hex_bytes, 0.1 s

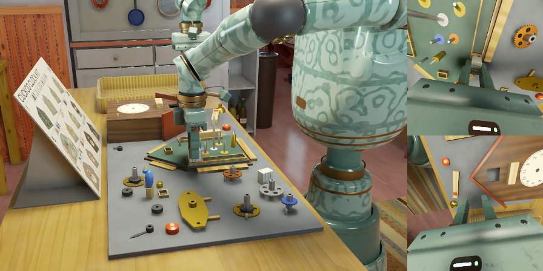R -39 300 1304, -1 100 -1, -95 -1 -31, 30. L -27 420 966, 1 100 1, 20 0 -98, 19. Base. Camera 475, 0 36 93, 100 1 0

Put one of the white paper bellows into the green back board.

800800800800800800BAA807801828800800800D89800800800
